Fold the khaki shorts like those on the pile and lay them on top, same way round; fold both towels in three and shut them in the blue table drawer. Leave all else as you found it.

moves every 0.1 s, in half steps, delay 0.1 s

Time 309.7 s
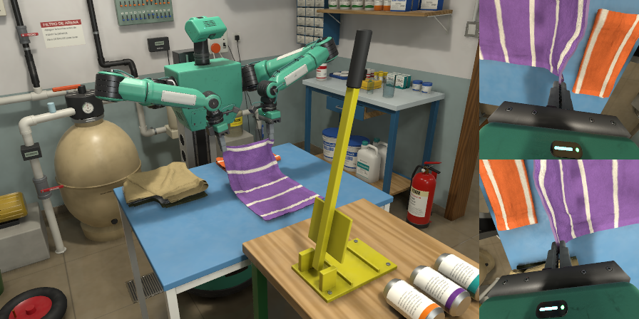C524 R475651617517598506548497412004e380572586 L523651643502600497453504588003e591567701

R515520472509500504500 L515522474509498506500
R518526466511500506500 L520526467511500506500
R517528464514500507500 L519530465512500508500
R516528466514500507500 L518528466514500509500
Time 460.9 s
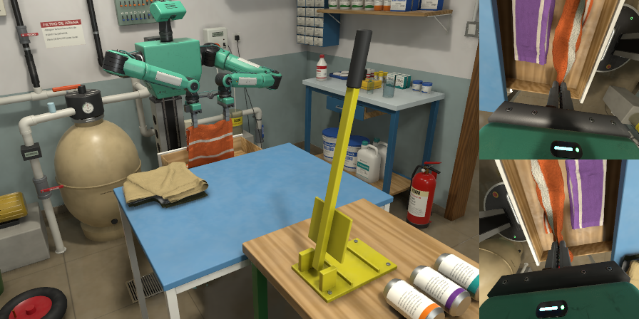C524 R433655720500600500548500412004e355563680 L471655741500600499452501588004e539615803

R502420491493500497500e484450511 L502420489495500497500e512426481
R506424489493500497500e484458511 L506424489493500497500e505438487
R506440489495500497500e486470509 L504438489493500497500e505448493
R504458491 L502456491e505452493
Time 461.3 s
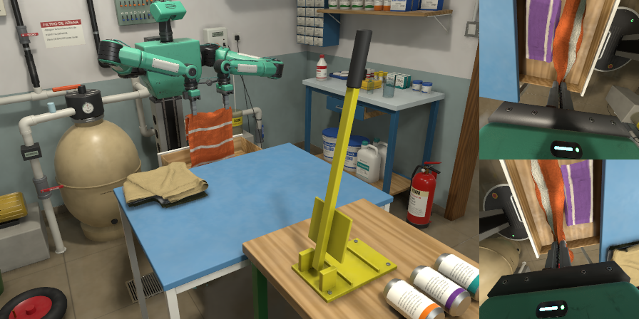C524 R434641718502600495548495412004e353554682 L472641739502600496452505588004e541604800

R499478496498500498500 L501478496498500498500e501472496
R498492500 Le500488498
hold
hold
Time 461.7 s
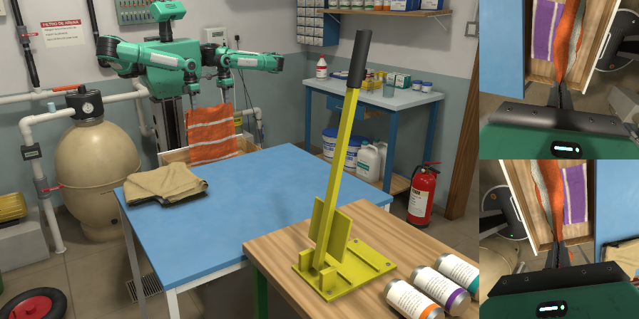C524 R434635716503600494548493412004e351551683 L473635737503600494452507588004e541597800

hold
hold
hold
hold
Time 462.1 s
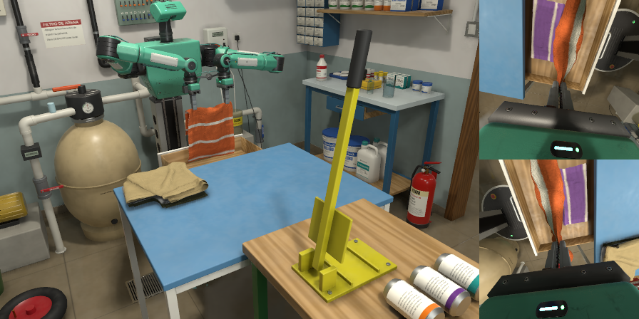C524 R434635716503600494548493413004e351551683 L473635738503600494452507588004e542597800

hold
hold
hold
hold
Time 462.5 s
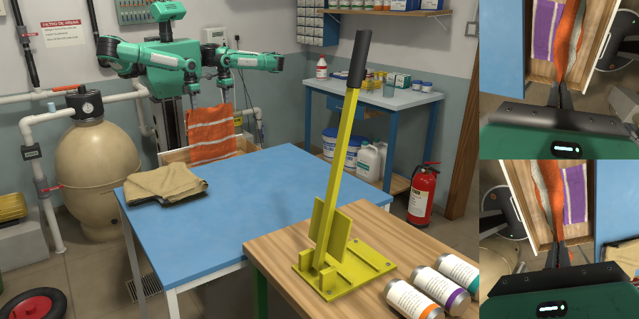C524 R434635716503600494548493413004e351551683 L473635738503600494452507588004e542597800

hold
hold
hold
hold
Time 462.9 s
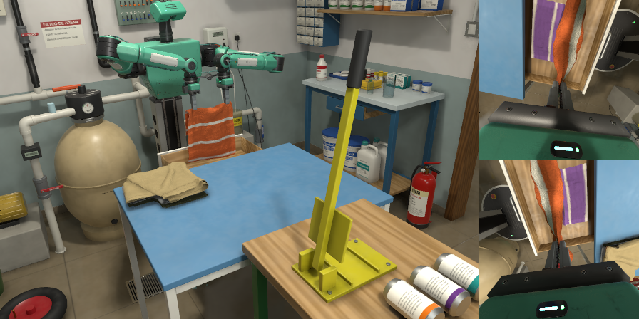C524 R434635716503600494548493413004e351551683 L473635738503600494452507588004e542597800

hold
hold
hold
hold
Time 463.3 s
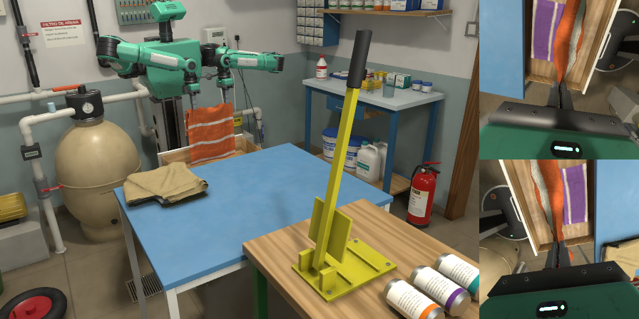C524 R434635716503600494548493413004e351551683 L473635738503600494452507588004e541597800

hold
hold
hold
hold
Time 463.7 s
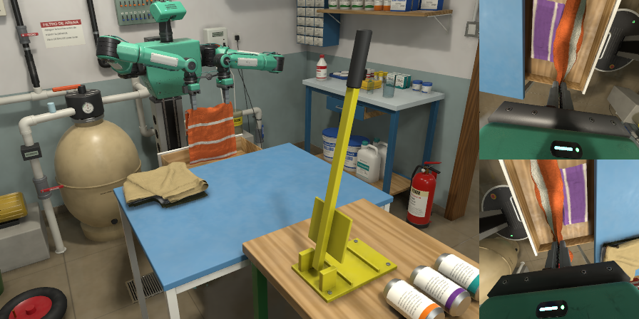C524 R434635716503600494548493413004e351551683 L473635738503600494452507588004e541597800

hold
hold
hold
hold
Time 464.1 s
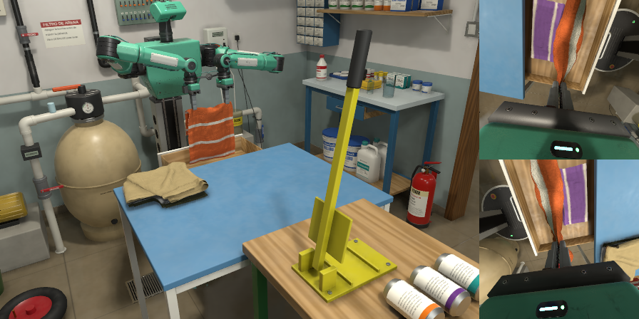C524 R434635716503600494548493413004e351551683 L473635738503600494452507588004e541597800

hold
hold
hold
hold
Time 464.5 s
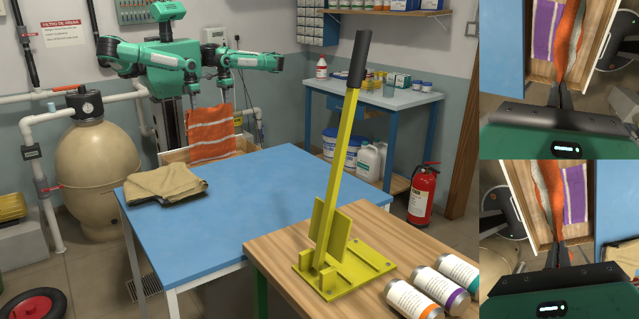C524 R434635716503600494548493413004e351551683 L473635738503600494452507588004e541597800

hold
hold
hold
hold
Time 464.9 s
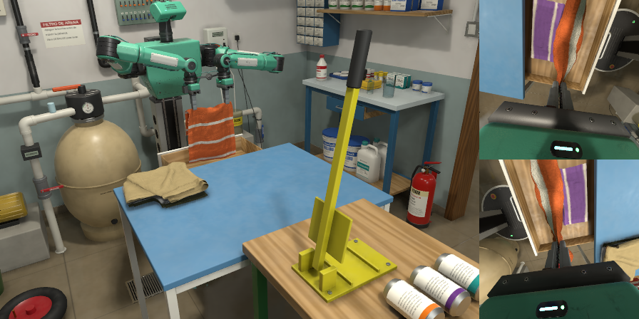C524 R434635716503600494548493413004e351551683 L473635738503600494452507588004e541597800

hold
hold
hold
hold
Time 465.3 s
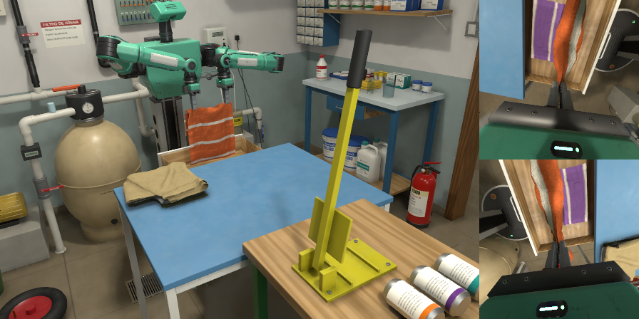C524 R434635716503600494548493413004e351551683 L473635738503600494452507588004e541597800

hold
hold
hold
hold
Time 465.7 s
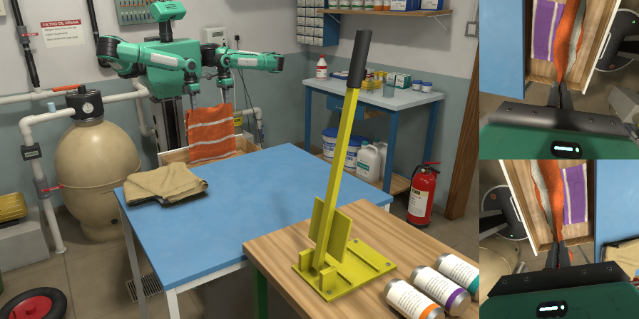C524 R434635716503600494548493413004e351551683 L473635738503600494452507588004e541597800

hold
hold
hold
hold
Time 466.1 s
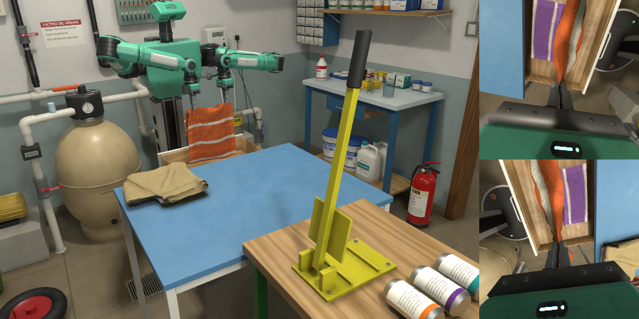C524 R434635716503600494548493413004e351551683 L473635738503600494452507588004e541597800

hold
hold
hold
hold
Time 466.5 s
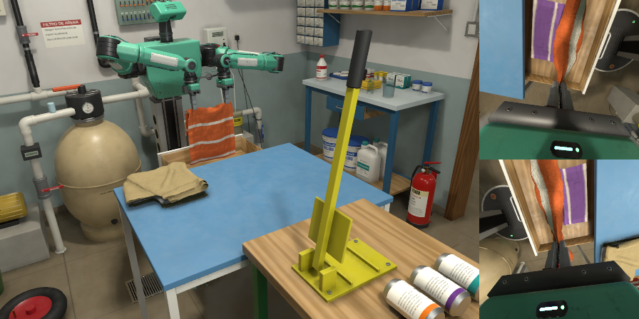C524 R434635716503600494548493413004e351551683 L473635738503600494452507588004e541597800

hold
hold
hold
hold
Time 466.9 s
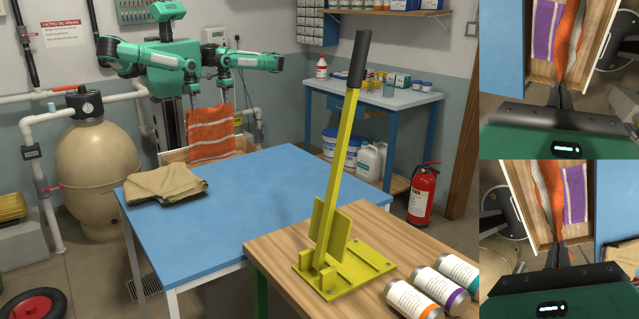C524 R434635716503600494548493413004e351551683 L473635738503600494452507588004e541597800

hold
hold
hold
B504500500
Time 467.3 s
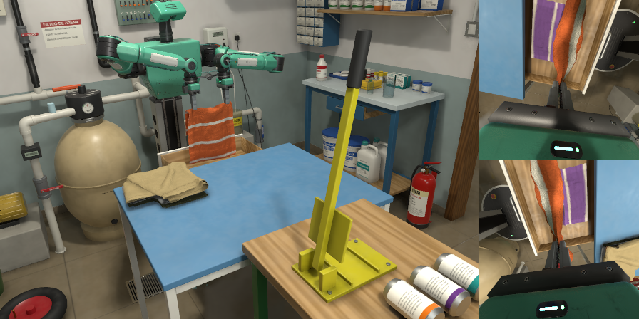C524 R434635716503600494548493413004e351551683 L473635738503600494452507588004e541597800

B511501500
B521503501
B531504501
B539505501
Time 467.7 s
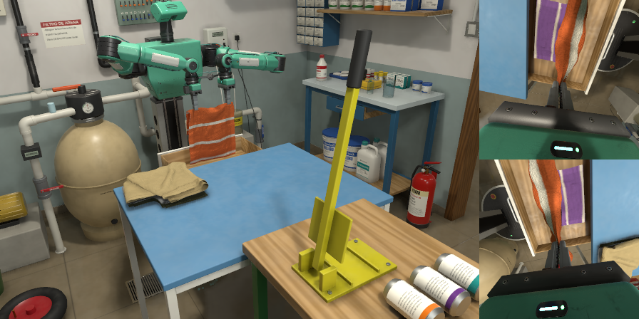C524 R439635710504600494548493413004e356552676 L478635731503600494452507587004e546597793

B545505501
L496496503 B550506501
B553506501
B554507501
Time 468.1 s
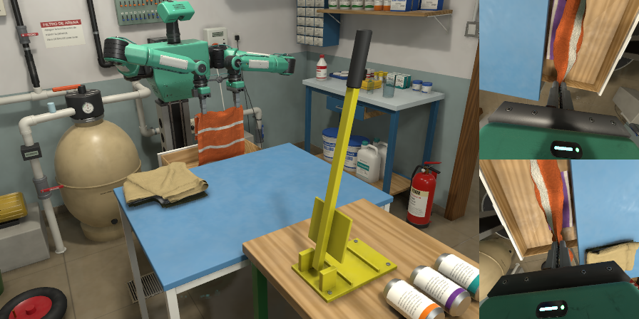C524 R452635693503600494548493413004e369552659 L490635714503600494452507587004e558597776

B554507502
B551506502
B547505501
B541505501
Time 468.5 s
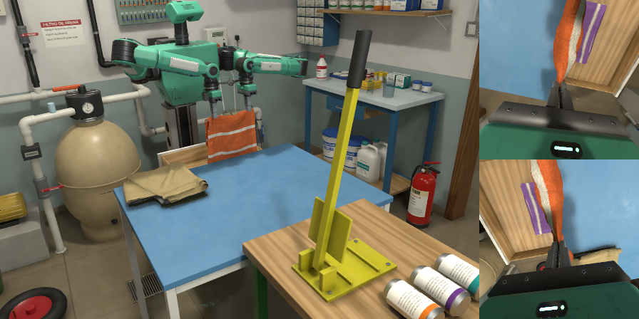C524 R464635677503600494549493413004e379551645 L502635698503600494451507587004e569597763

B533504501
B525503501
B515502500
hold
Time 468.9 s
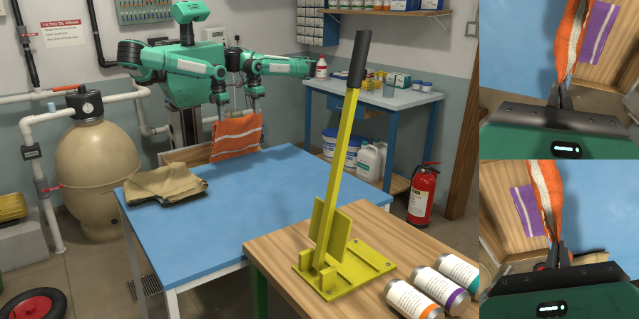C524 R472635666503600494549493413004e389551632 L511635687503600494451507587004e578597750

hold
hold
hold
hold
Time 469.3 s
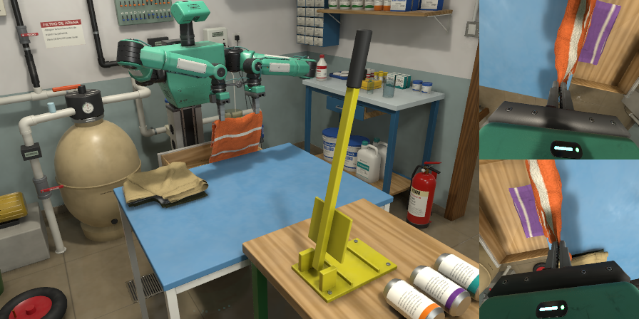C524 R472635666504600494549493413004e389551632 L510635688503600493451507587004e578597750

hold
hold
hold
hold
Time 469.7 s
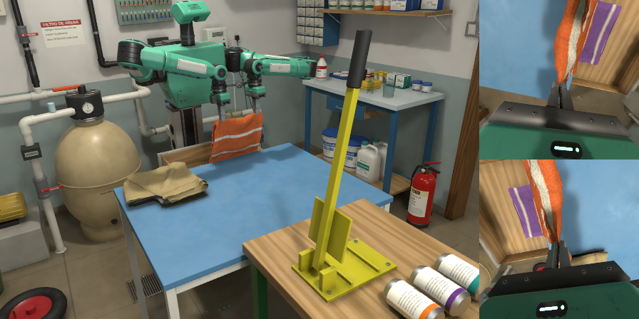C524 R472635666503600494549493413004e389551632 L510635687503600494451507587004e578597750

hold
hold
hold
hold
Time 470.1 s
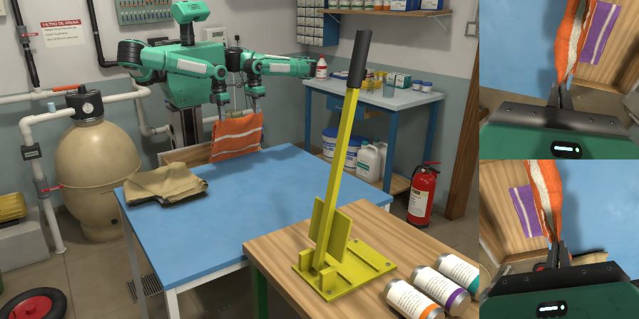C524 R472635666503600494549493413004e389551632 L510635687503600494451507587004e578597750

hold
hold
hold
hold
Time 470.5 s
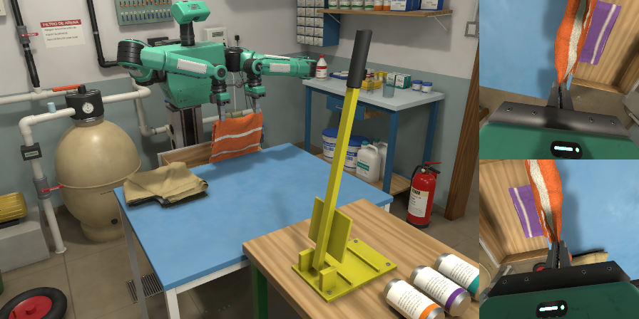C524 R472635666503600494549493413004e389551632 L510635687503600494451507587004e578597750

hold
hold
hold
R503504487502500502500 L505504487502500502500
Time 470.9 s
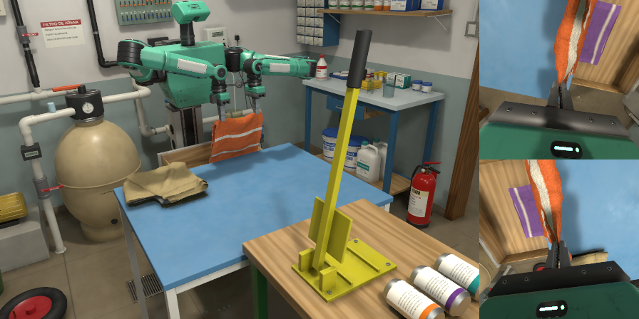C524 R472635666503600494549493413004e389551632 L510635687503600494451507587004e578597750

R513510473507500503500 L515510472507500503500
R521518455509500504500 L522518457509500504500
R526524446511502506500 L528524445511500506500
R527528443512502508500 L529528443511500506500
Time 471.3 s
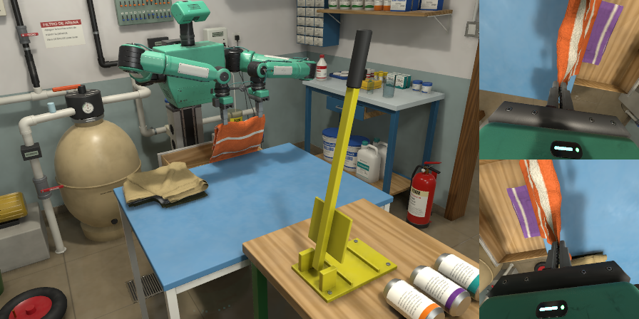C524 R476639657500600501548501413004e391558630 L515639678500600501451499587004e577599747

R526532446511500506500 L528530445511500506500
R526534446513500505500 L528532447514502507500
R524536446514502507500 L526536448514500507500
R524540448512500508500 L526540448511500506500
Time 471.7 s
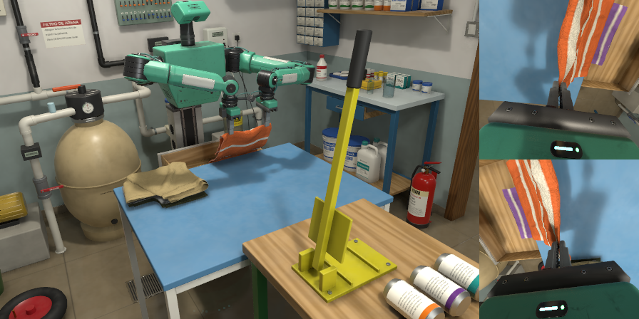C524 R482645647495599509548511413004e394564629 L521645668495599510452489587004e574601742

R525544452511500506500e541542502 L525544450509500504500
R521548453509500504500 L523548454509500504500
R520550457509500504500 L522550459509500504500
R520554457509500504500 L520552459509500504500
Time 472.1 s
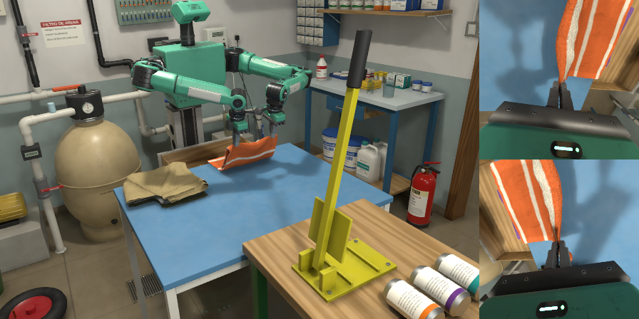C524 R488657635490598519547521414004e403576629 L527657656490598518453479586004e568606732

R520554459509500504500 L520554459509500504500
R518556460509500504500 L521556461509500504500e464514454
R518554460507500505500 L521554461509500504500
R520554459507500505500 L520552459507500505500
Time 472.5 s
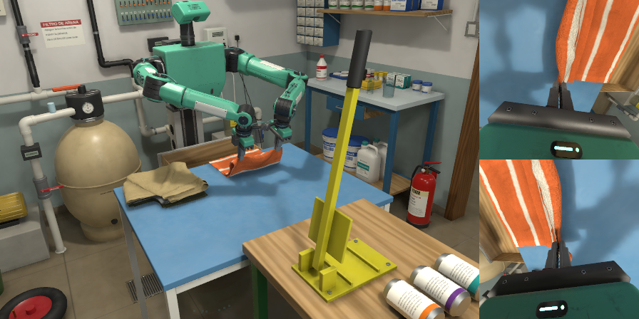C524 R492668626487596525546528416004e410585631 L531668648487596525454472584004e563609726

R520552459507500505500 L521552461507500505500
R520554459507500503500 L523552461507500503500
R519552461507500503500 L519552463507500503500
R511536475505500503500 L511536475505500503500
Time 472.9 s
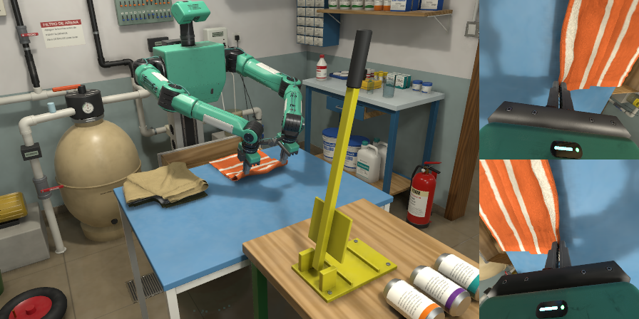C524 R497680617484594531545535418004e422597637 L536679639483594530455465582004e553613716

R506520489503500504500 L506518489504500501500
R503510493 L503510495
R501510496 L501510496
L501506496
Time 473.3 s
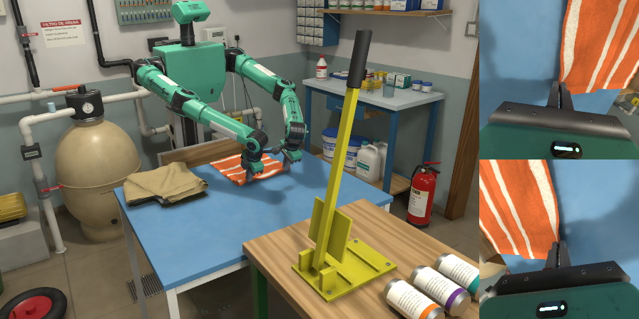C524 R500685613482593533544537418004e435607646 L538685635482593533455463581004e544615709

hold
hold
hold
hold
hold
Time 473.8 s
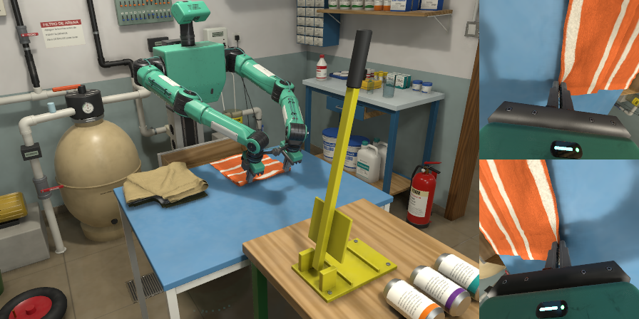C524 R500685613482593532544537418004e435607647 L538685635483593532455463581004e544615709

hold
R495502503502500500510 L498500500500500502510
R496504503500500500517 L498504498500500500517
R498502500 L500504498
R500494498498500498514 L502496498498500498513
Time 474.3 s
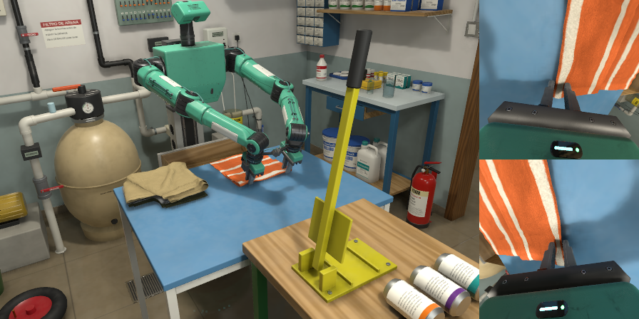C524 R500686613482593533544537419021e438609650 L538686634482593532455463581021e542616708

R498480500493500495500 L502480498493500497500
R494464501489500494509 L500466500491500494510
R487450509486500493500 L493452507486500493500
R486444521486500491500 L489444517484500491500e555474540
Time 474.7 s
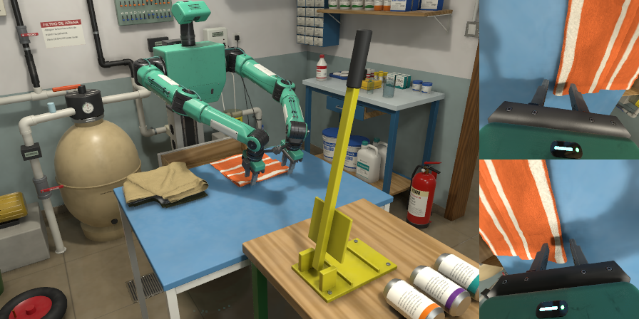C524 R501683612484595528545533417044e432604644 L539683633484594529454467583044e546614710

R477450537486500491500 L481452535484500493500e556482546
R468466553489500494500 L468468553489500494500e552496555
R460480563491500496500 L460482563491500496500e546504556
R456486566493500495500 L458488566491500496500
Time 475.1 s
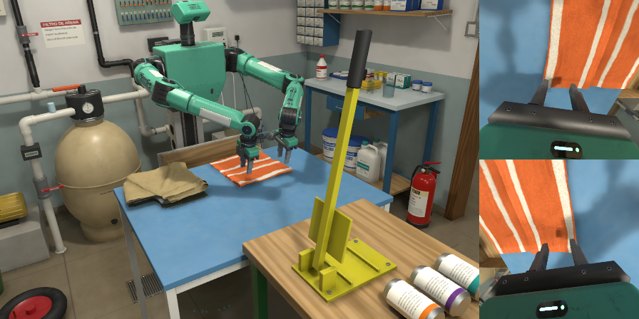C524 R495673621490598518547520414044e412588631 L534673642491598518453480586044e561611725

R456490566493500495500e450466484 L460490565493500495500
R458492566493500495500e459470488 L461492567493500497500
R458494566493500495500e463472491 L459496568493500497500
R459496568493500497500 L461498567493500497500
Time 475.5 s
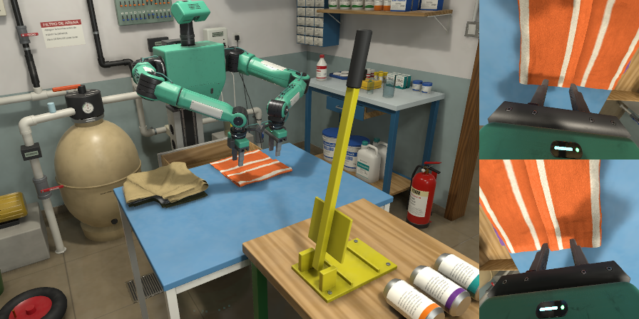C524 R486672634494599512548513413044e401580628 L525671656494599511452487587044e569612736

R458500566493500497500 L461502567493500497500
R458506566493500495500 L461506567493500495500
R458508566493500495500 L461508567495500495500
R459512568495500497500 L460510565493500497500e513506532
